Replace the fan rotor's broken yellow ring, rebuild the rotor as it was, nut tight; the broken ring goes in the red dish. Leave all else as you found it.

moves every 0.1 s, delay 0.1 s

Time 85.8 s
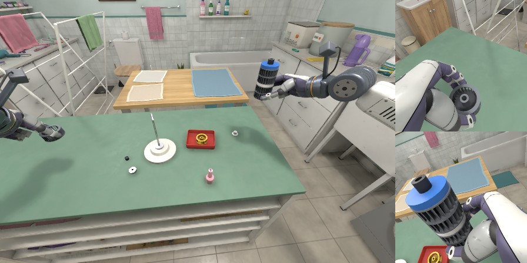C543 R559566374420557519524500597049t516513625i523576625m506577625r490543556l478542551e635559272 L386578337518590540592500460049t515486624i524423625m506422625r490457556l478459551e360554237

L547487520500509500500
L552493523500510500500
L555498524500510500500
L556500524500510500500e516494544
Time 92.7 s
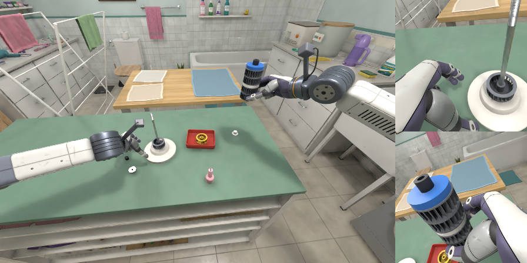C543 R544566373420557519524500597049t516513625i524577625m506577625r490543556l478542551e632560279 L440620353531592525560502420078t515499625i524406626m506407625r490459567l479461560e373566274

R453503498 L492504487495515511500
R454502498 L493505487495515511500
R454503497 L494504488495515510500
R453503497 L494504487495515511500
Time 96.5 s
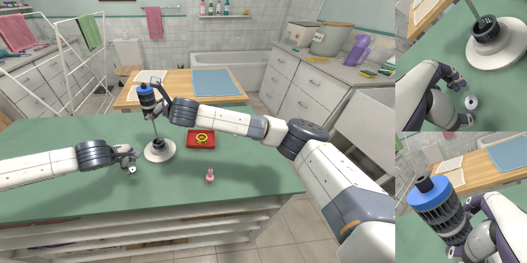C543 R456585368420557519524500597049t516513625i524577625m506577625r490543556l478542551e569575322 L432628339500600500511500401044t515484625i524424626m506425626r490459567l479461560e368561267

R500519500 L499507500t500499500i500501500m500500499r500501500l500499500
R500520500 L499509500m500500501
R500522500 L499509500r500500501l500500501
R500522500 L500509500t500501500i500499500
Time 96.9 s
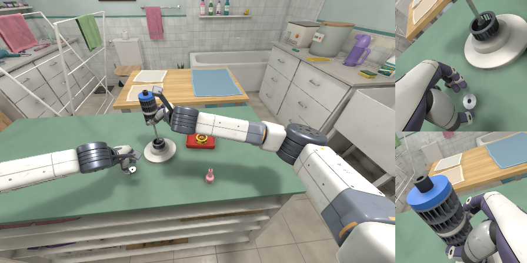C543 R456591368420557519524500597049t516513625i524577625m506577625r490543556l478542551e570578321 L432631339500600500511500401040t515481624i524425626m506425625r490460566l479460559e368562267

R500521500 L500509500
R500521500 L500508500
R500521500e500509497 L500507500
R500521500e500508497 L500505500
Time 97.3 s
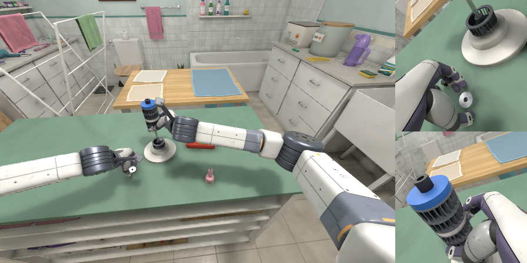C543 R456600368420557519524500597049t516513625i524577625m506577625r490543556l478542551e570583319 L432634339500600500511500401042t515482624i524425626m506425626r490460566l479461560e369564267

R500522500e500509496 L500504500
R500522500e499512495
R500522500e499512495
R500522500e499512495
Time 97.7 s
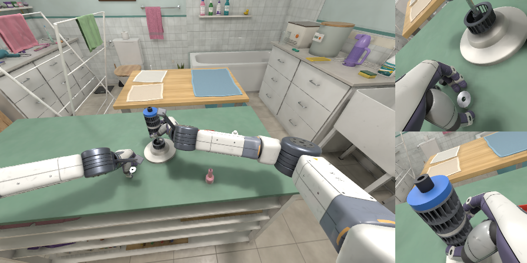C543 R456608368420557519524500597049t516513625i524576625m506577625r490543556l478542551e570587318 L432636339500600500511500401042t515482624i524425626m506425626r490460566l479461560e369564267

R500520500e499510496
R500518500
R500515500
R500512500
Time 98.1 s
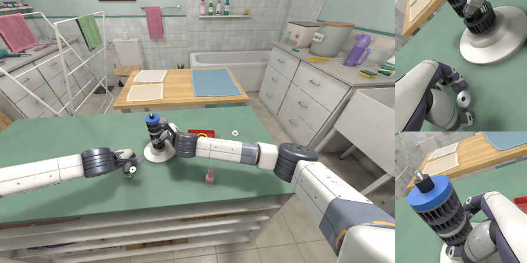C543 R456617368420557519524500597049t516513625i524576625m506577625r490543556l478542551e569592316 L432636339500600500511500401042t515482624i524425626m506425626r490460566l479461560e369564267

R500510500
R500507500
R500505500
hold
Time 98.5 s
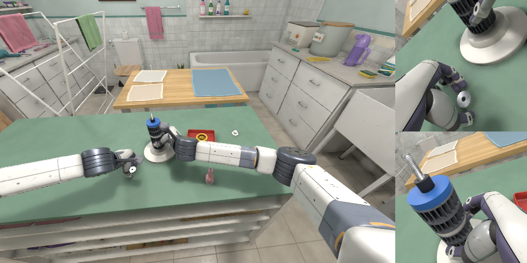C543 R456620368420557519524500597049t516513625i524577625m506577625r490543556l478542551e569593315 L432636339500600500511500401042t515482624i524425626m506425626r490460566l479461560e369564267

hold
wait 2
Lt500495500i500505500m500506500
hold
Lt500495500i500506500m500506500
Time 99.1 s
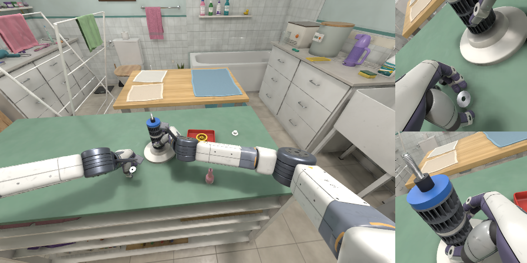C543 R456620368420557519524500597049t517513625i524577625m506577625r490543556l478542551e569594315 L432636339500600500511500401035t515478625i524428626m506429626r490460566l479461560e369564267

Lt500495500i500506500m500506500
Lt500496500i500506500m500506500
Lt500495500i500506500m500506500
Lt500495500i500506500
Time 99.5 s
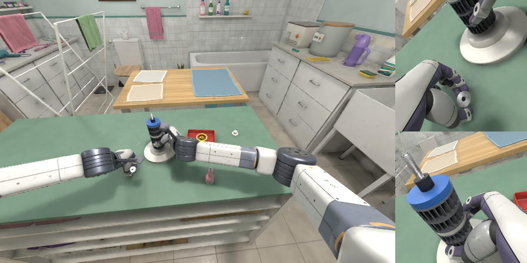C543 R456620368420557519524500597049t517513625i524577625m506577625r490543556l478542551e569594315 L432636339500600500511500401025t515475625i524435626m506435626r490460566l479461560e369564267

Rt499524495 Lt500498500i500501500m500502499
Lt500493498i500503499m500504498r500500499l500500499
Lt501487496i499505498m500507497r500500497l500500497
Lt501484496i499507498m500508497l501500497
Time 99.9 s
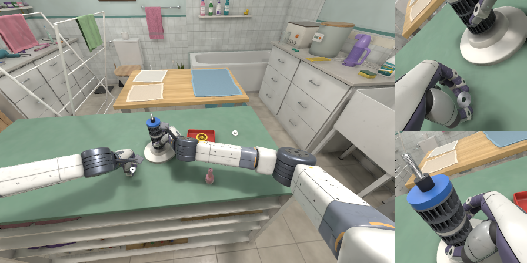C543 R456620368420557519524500597049t516513624i524577625m506577625r490543556l478542551e569594315 L432636339500600500511500401022t515474624i524436626m507436626r490460565l479460559e369564267

Lt501485496r500500497
Lt501485496i499507498m499509497r500500497l501499498
Lr500500497l500500498
L500499500r500500497l500500498
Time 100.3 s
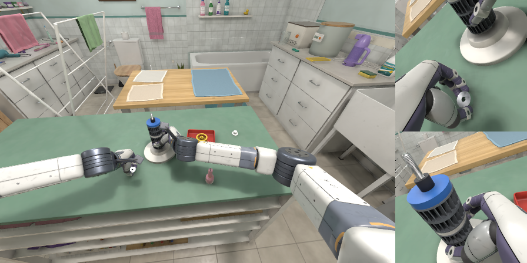C543 R456620368420557520524500597049t516513624i524577625m506577625r490543556l478542551e569594315 L432636339500600500511500401021t515473624i524436626m506436626r490460562l479460556e369564267

L500498500r500500497l500500498
L500493501
L500487501500499500500r500499497l500499498
L501480503500497500500
